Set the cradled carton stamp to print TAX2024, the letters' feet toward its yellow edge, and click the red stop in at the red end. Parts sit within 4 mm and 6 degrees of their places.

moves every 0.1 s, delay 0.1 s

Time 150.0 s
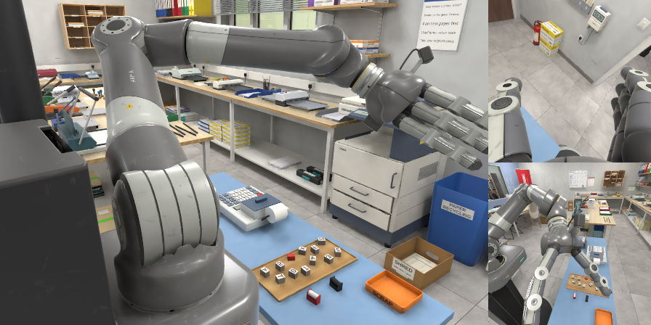C521 R589547393578550461473471408153t500408676i530590678m500590678r470590678e437511431

hold
B500500502
B500500507
B500500514
B500500521
B500500527
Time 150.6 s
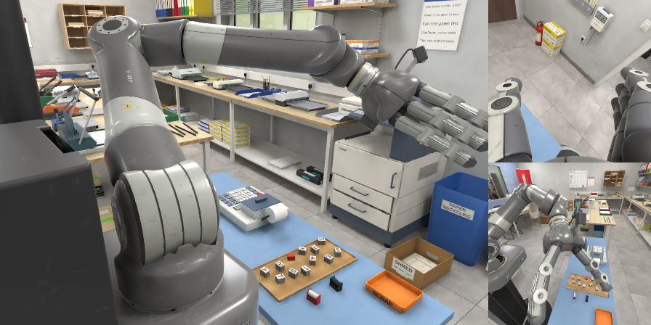C521 R587547398579550464476471407153t500408676i530590678m500590678r470590678e434511430

B500500533
R499500500 B500500540
B500500546
B500500551
R500500500 B500500556
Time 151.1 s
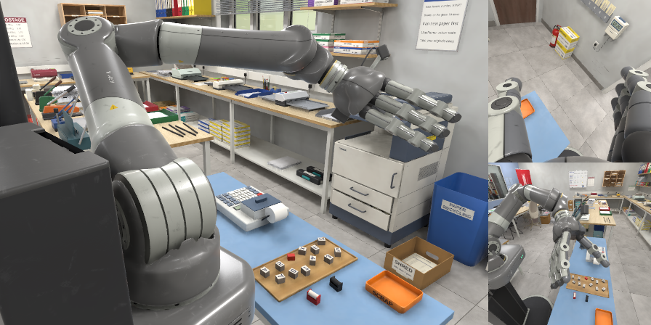C521 R577547418584550477491471405153t500408676i530590678m500590678r470590678e420511425

B500500562
B500500566
B500500570
R500500500 B500500573
B500500576
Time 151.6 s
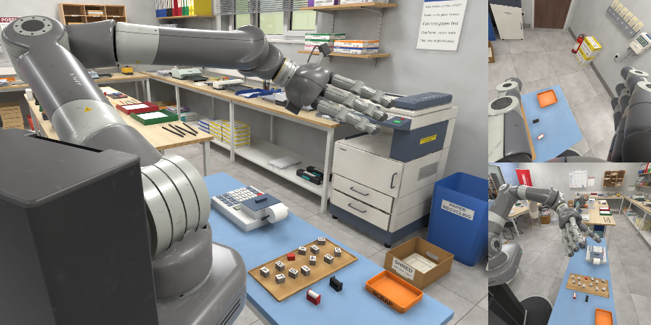C521 R554547446587550499516471406153t500408676i530590678m500590678r470590678e401511413

B500500578
R500499500 B500500581
B500500582
R500500500 B500500582
B500500583
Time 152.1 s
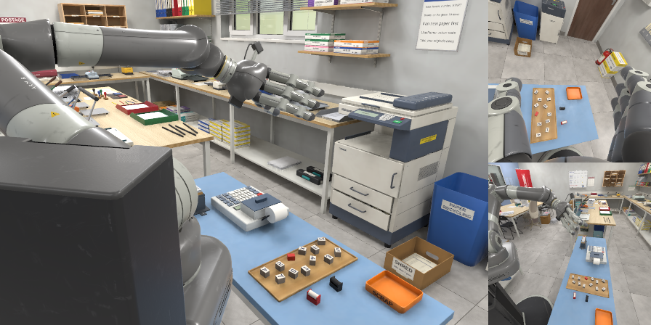C521 R518547470583550526544471415153t500408676i530590678m500590678r470590678e382511392

B500500583
B500500582
B500500581
B500500579
B500500576
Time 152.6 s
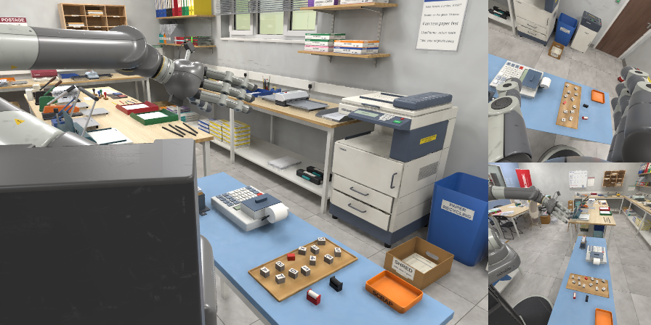C521 R475547482571550550568471433153t500408676i530590678m500590678r470590678e371511366

B500500573
B500500570
B500500565
B500500561
B500500556
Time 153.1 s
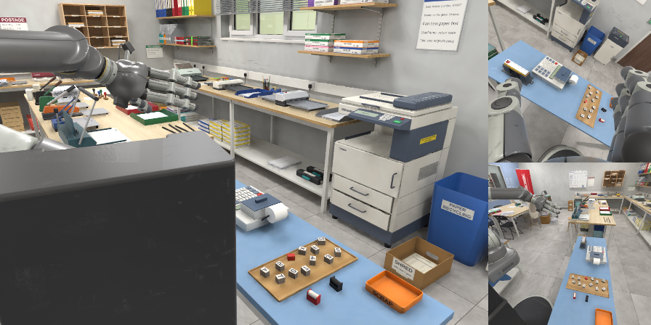C521 R439547482555550567583471453153t500408676i530590678m500590678r470590678e368511342

R501500499 B500500551
B500500545
B500500539
B500500533
B500500527
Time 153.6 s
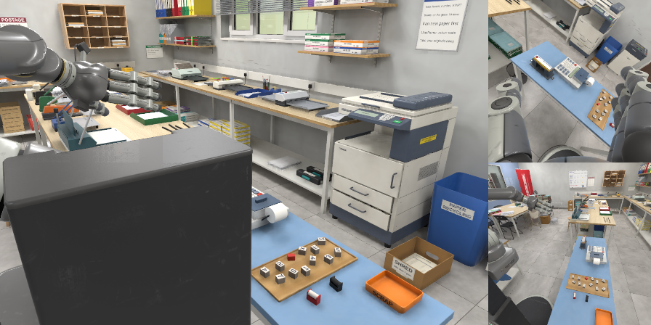C521 R416547477543550575590471468153t500408676i530590678m500590678r470590678e370511327

B500500521
B500500514
R502500499 B500500506
B503500500
B512500495
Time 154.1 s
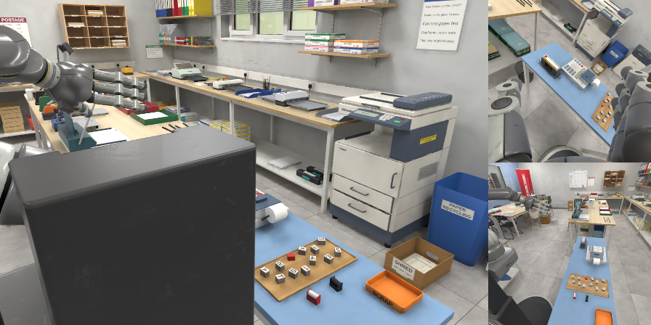C521 R411547475540550577591471472153t500408676i530590678m500590678r470590678e370511324

B524500491
B535500487
B544499483
B552499479
B558499479
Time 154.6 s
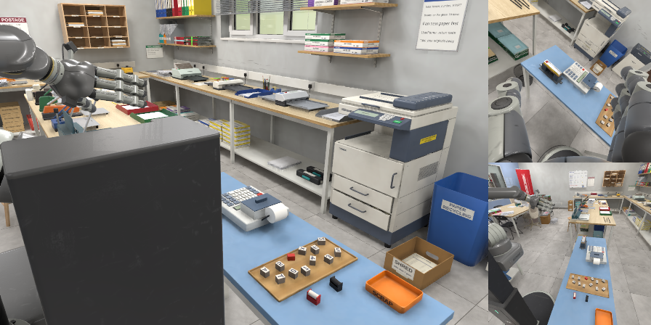C521 R406547494544550575590471467153t500408676i530590678m500590678r470590678e357511345

B562499477
B564498476
B564498476
B561499479
B555499481
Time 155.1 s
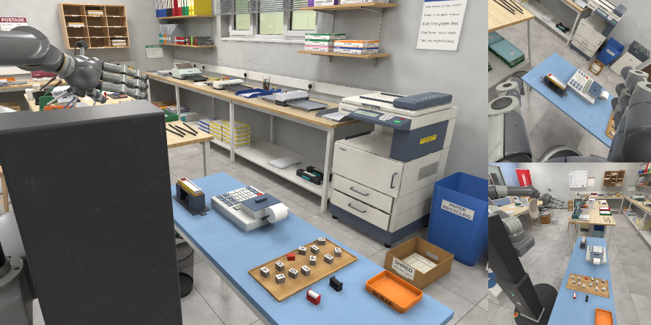C521 R399547527550550571586471459153t500408676i530590678m500590678r470590678e338511383

B548499482
B539499485
B530500490
B518500495
B507500496
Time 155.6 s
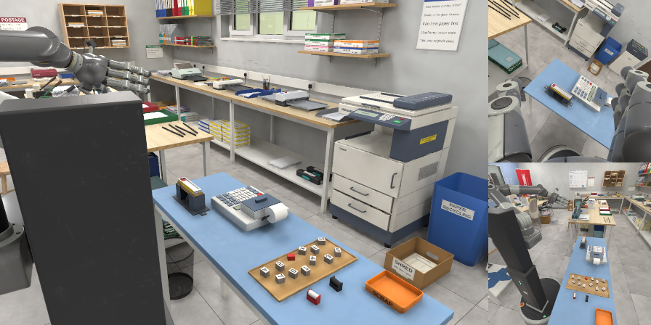C521 R397548546554550568584471455153t500408676i530590678m500590678r470590678e329511404

B500500492
B499500483
B500500472
B500500461
B500500452
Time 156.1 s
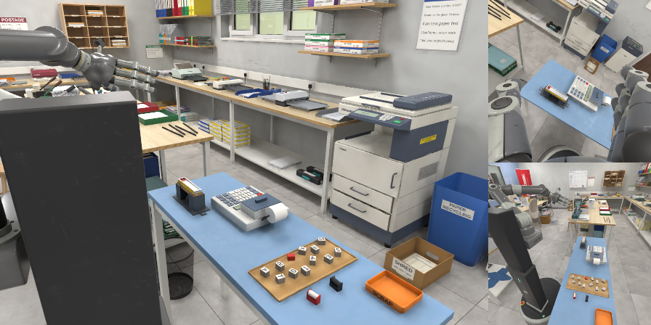C521 R408547547559550564580471448153t500408676i530590678m500590678r470590678e329511412

R501500498 B500500444
R501500499 B500500436
R501500500 B500500430
B500500426
B500500424
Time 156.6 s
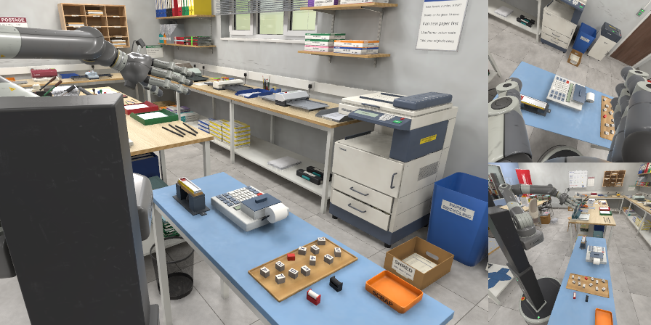C521 R444547545573550547565471430153t500408676i530590678m500590678r470590678e333511434

B500500423
B500500423
B500500425
B500500429
B500500435
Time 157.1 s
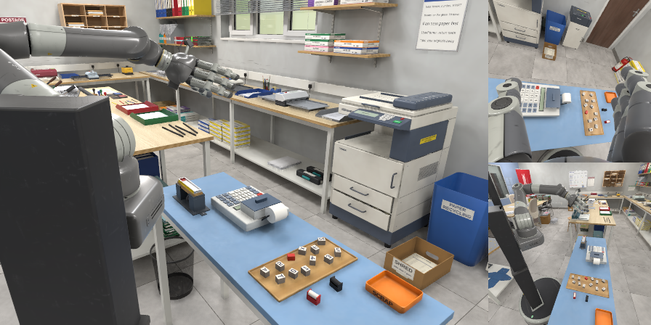C521 R482547532583550524542471414153t500408676i530590678m500590678r470590678e344511458

B500500442
B500500450
B500500459
B500500469
R499500500 B500500480
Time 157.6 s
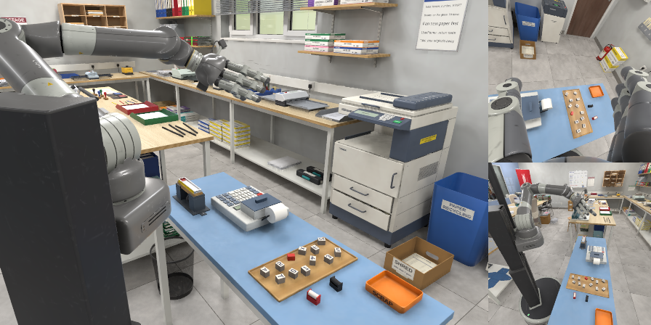C521 R503547519586550509526471408153t500408676i530590678m500590678r470590678e354510470

B500500491
R499500501
hold
hold
hold
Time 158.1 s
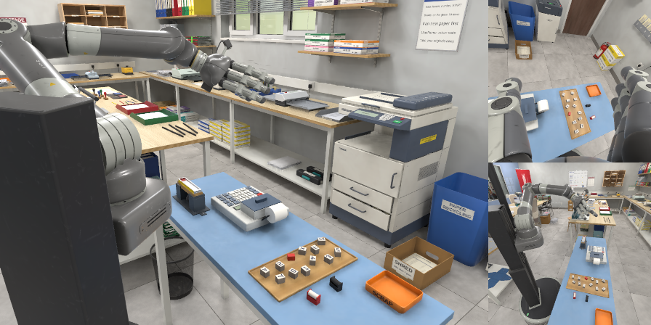C521 R505547518587550507525471408153t500408676i530590678m500590678r470590678e355511471

R500501500
R500505500e500506500
R500513500e500513500
R500519500e500518500
R500524500e500521501
R500524500e500521501
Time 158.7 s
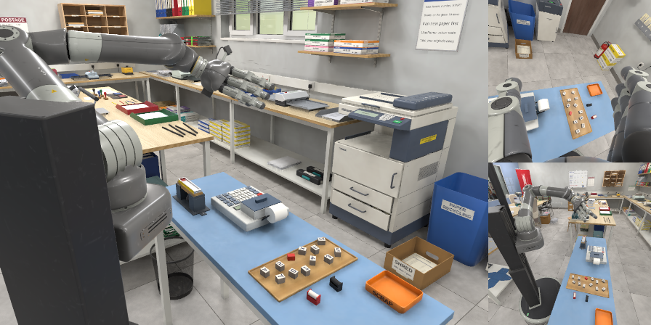C521 R504554518586550507525471408153t500408676i530590678m500590678r470590678e355518472

R501520500e500520500
R501520499e500520500
R501520499e500520500
R500519500e500520500
R500519500e500519500
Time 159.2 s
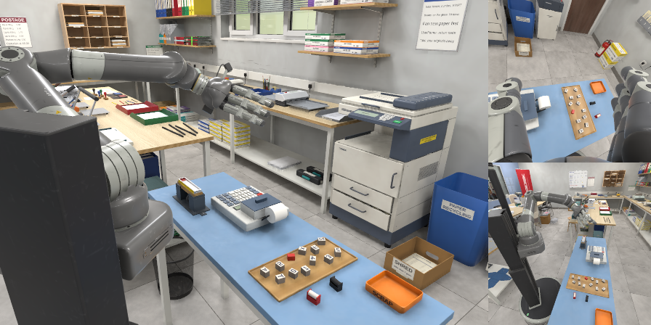C521 R505566518587550507525471408153t500408676i530590678m500590678r470590678e355530472

R500519500e500518500
R500518500e500518500
R500517500e500518499
R500514500e501518499
R500507500e501512499
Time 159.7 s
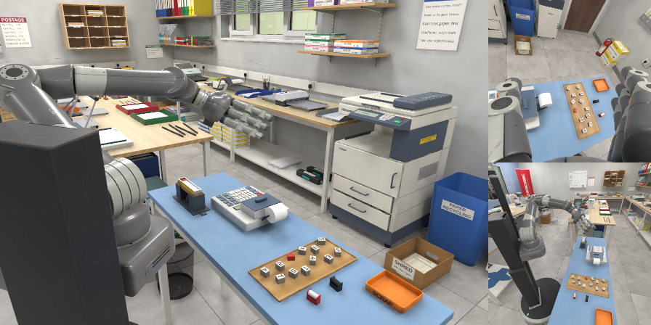C521 R505576518586550507525471408153t500408676i530590678m500590678r470590678e355540472

hold
hold
hold
hold
hold
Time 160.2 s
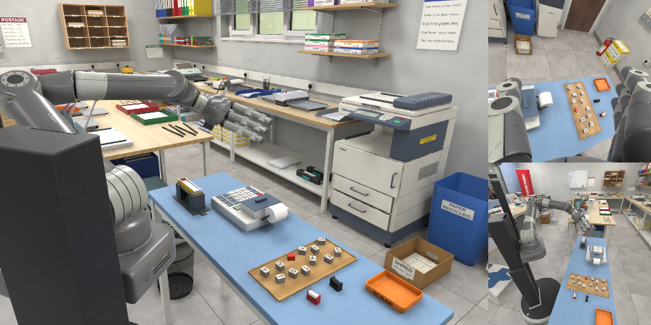C521 R505577518586550507525471408153t500408676i530590678m500590678r470590678e355541471

Ri500504499r500504499
Ri500514494r500514494
Ri500522488r500522488
Ri500520488r500520488
Ri500516489r500516489
Ri500514489r500514489
Ri500511491r500511491
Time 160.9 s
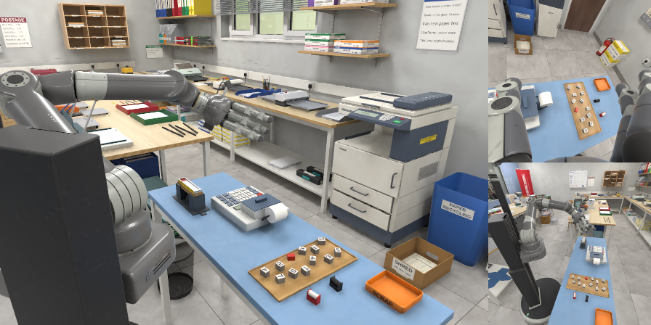C521 R505577518586550507525471408153t500407676i530616664m500590678r470616664e355541471

Ri500507494
Rt500502500m500499500
R501502497498499501500t500510500m500490500
R502505494495497503500t500512500m500488500
R504510489491494506500t500511499m500489499
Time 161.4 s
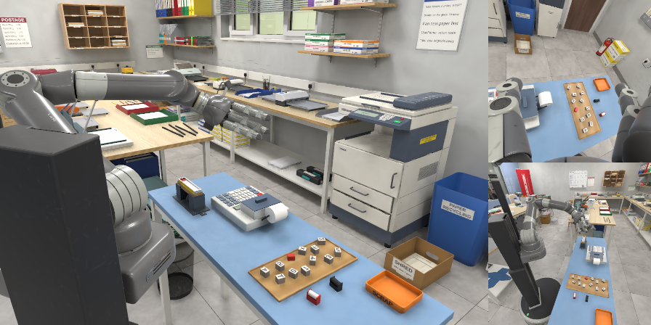C521 R505578517586551507526469409148t500413677i530625657m500584679r470625657e356538470

R505514484487491510500t500509499m500490499
R507518479485489512500t500507500m500489500
R508521476484489512500t500507500m500488500
R508524475485488511500t500507500m500488500
R507525475487488511500t500507500m500488500
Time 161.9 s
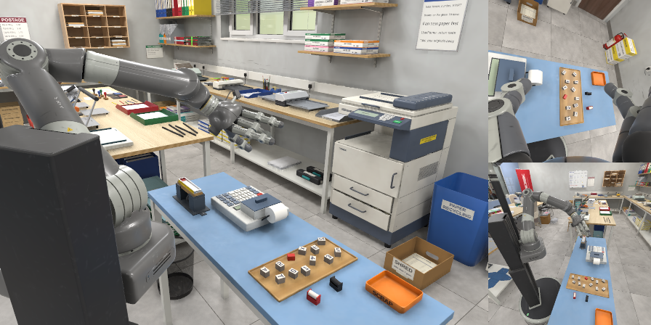C521 R508588506573568506549454426117t500426676i530625657m500566678r470625657e372516461

R508526473489489510500t500507500m500488500
R508526473489489510500t500508500m500488500
R508526474490488509500t500509500m500488500
R508527474491488509500t500509500m500488500
R508528473492489509500t500510499m500488500e546479482
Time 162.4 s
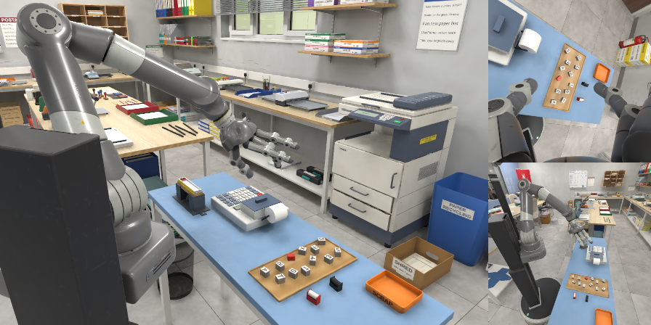C521 R512603492558582506573452452089t500437676i530625657m500548678r470625657e394500452

R508528474492489509500t500510500m500488500e547482481
R507527475493489509500t500510500m500488500
R507526476493489508500t500509500m500488500
R506522480494491507500t500511500m500495500e541492483
R504516486496493505500t500512500m500495500e531495485
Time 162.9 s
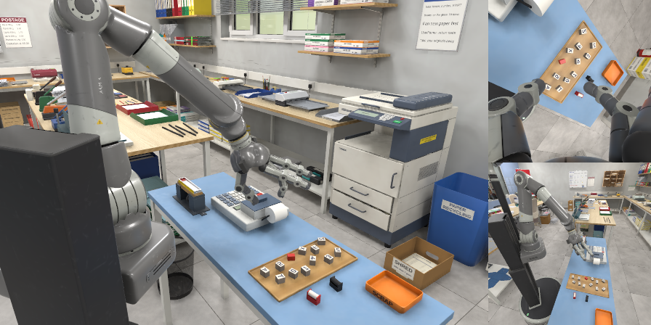C521 R516618478542591504588460476058t500450676i530625657m500530678r470625657e419493441

R503511490498495504500t500512500m500497500e520498492
R502510492498496503500t500512500m500497500e515499498
R503511492498495503500t500512500e513500502
R503511491498495503500t500503499i500499501m500494499r500499501e511501506
R503511490498495504500t500509497i500495505m500483495r500495504e510502508
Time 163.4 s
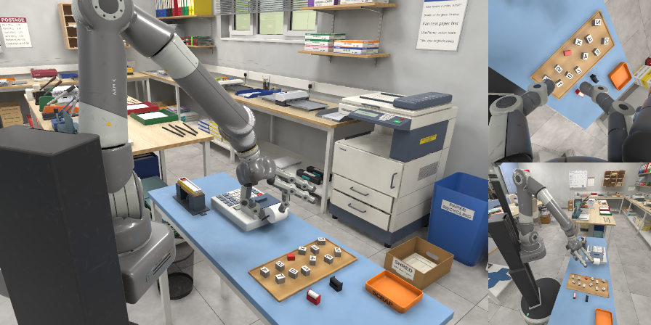C521 R517625472535594504593465488037t500466676i530625657m500527678r470625657e428493440

R503512490498495504500t500502500i500500501m500499500r500499500
R503513490498494504500t500509498i500497502m500492497r500497502
R503513490498494504500t500502501i500502498m500510502r500503497
R503514489498494505500i500503497m500507502r500503498e513505515
R504517488497492506500i500505496e517507519
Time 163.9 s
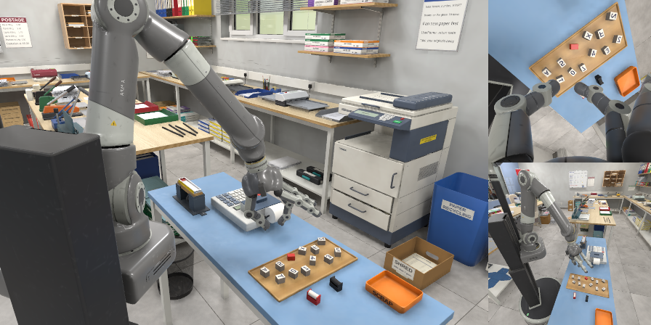C521 R519632467527596503596473499025t500473675i530620661m500520676r470623658e435495447

R505520487497490506500i500505496e522509519
R506523484497488508500e527511520
R505528482497485510500i500501499e534516523
R505532484498484510500i500501499e539519521
R505533486499486509500e540520515
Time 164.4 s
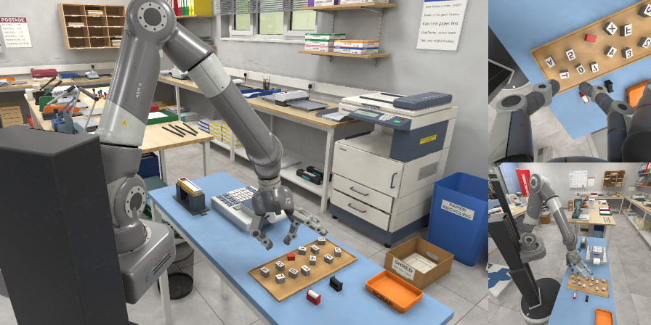C521 R521646459512599501597488523031t500472676i530623658m500526678r470625657e452503459

R504528489499490506500i500502498e534517508
R502520494500495503500e522510501
R500511498e512504498
R500504499e504501498
Ri500503497e501500499
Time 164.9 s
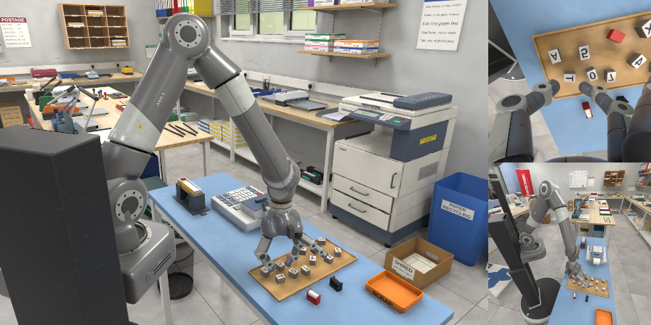C521 R522658455503600501594497535031t500472676i530623659m500526678r470625657e463508461

hold
hold
R500506500500499500500
R501512500i500502498m500499500
R502514500499499500500t500503499i500501499m500495498r500498502
R501514500t500501500i500502498m500499500r500499500
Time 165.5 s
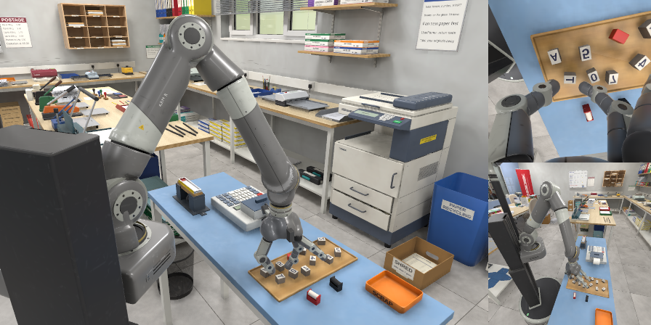C521 R523661455503600501593497536031t500472676i530622659m500525678r470625657e466510462

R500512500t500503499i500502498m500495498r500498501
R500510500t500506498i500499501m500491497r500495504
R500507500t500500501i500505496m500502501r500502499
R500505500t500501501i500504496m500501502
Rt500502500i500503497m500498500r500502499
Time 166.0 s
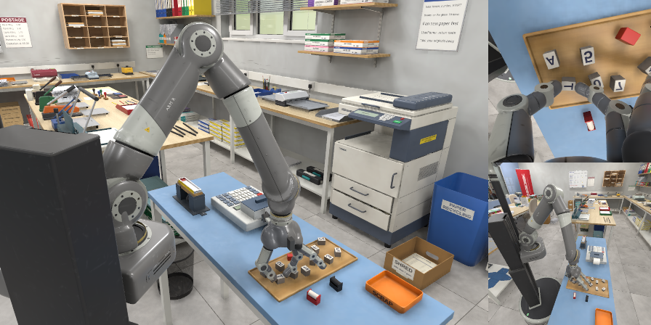C521 R523667455503600501593497536023t500475675i530622660m500521677r470623658e470513463

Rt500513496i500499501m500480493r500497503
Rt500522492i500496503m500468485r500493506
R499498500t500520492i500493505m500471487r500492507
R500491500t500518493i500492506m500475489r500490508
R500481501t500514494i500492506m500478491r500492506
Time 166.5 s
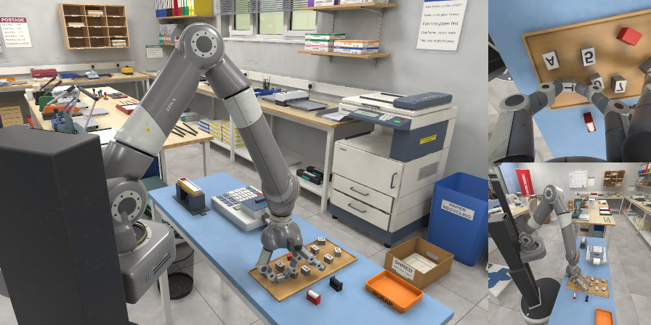C521 R523666455503600501593497536018t500477675i530615665m500518677r470617664e469512463

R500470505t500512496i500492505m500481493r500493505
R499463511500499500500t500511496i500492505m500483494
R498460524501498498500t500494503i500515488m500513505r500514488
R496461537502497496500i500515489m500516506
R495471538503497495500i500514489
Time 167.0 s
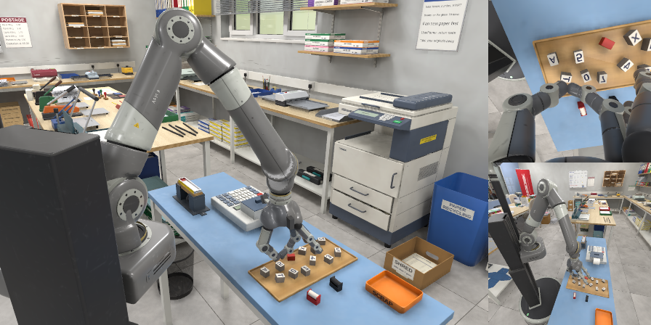C521 R522648462506600503592493538005t500483674i530614665m500511675r470616665e452503459

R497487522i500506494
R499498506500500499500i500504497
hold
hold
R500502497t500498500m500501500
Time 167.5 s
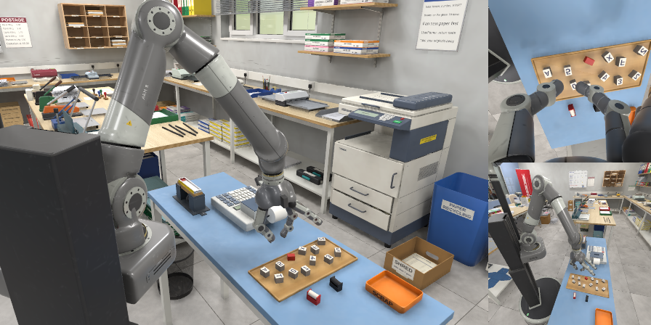C521 R521643470510599505591489539020t500478676i530625656m500520678r470625657e448501458

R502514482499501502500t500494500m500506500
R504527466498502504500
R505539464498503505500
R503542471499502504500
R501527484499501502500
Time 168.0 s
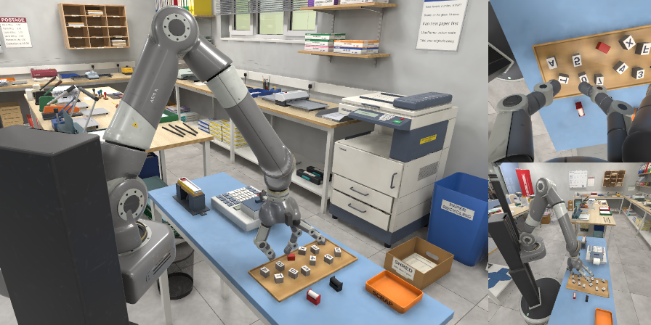C521 R523656457504600502593496537031t500472676i530625657m500526678r470625657e464508461

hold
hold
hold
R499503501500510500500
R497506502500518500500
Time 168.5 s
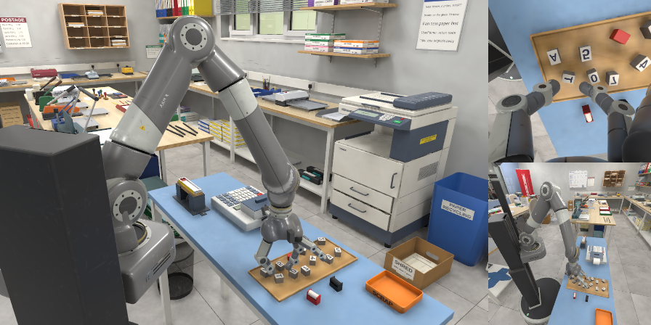C521 R523661455503600501594497534031t500472676i530625657m500526678r470625657e465510462

R497507502500513499500t500503499i500499501m500495498r500499502
R499508501t500501500i500499500m500498500r500500501
R500509499t500504499i500499501m500494498r500498502
R500510499t500508498i500495504m500488497r500494505
R500508500t500499501i500501499m500502501r500500499
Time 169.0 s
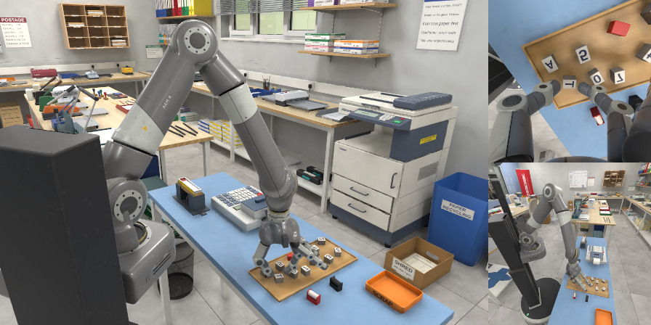C521 R522665455504600501598496519025t500474675i530624658m500522677r470622659e468512464

R500505500t500501501m500501502
Rt500502500i500501499m500498500r500506495
R500499500t500505499i500496503m500493498r500504497
R500490500t500506498i500494505m500491497r500501499
R500481501t500507498i500494505m500491497r500498502
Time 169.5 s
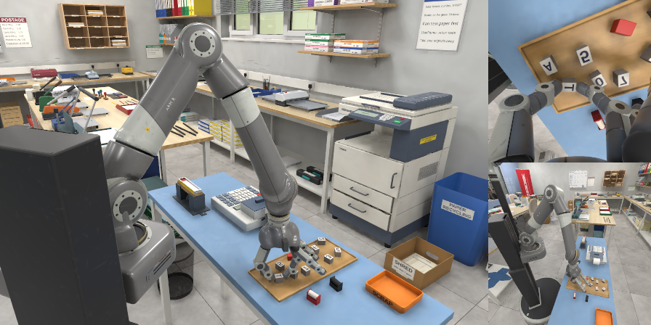C521 R522666455504600501598496520021t500476675i530621660m500520677r470621660e468512464

R500470505500499500500t500507498i500494505m500490497r500497503
R499463511500498500500t500508498i500493505m500489497r500495504
R498460523501497499500t500508497i500492505m500487496r500496503
R496461536502495497500t500509497i500493505m500486495r500497502
R493467546503494493500t500510496i500492505m500484494r500499501
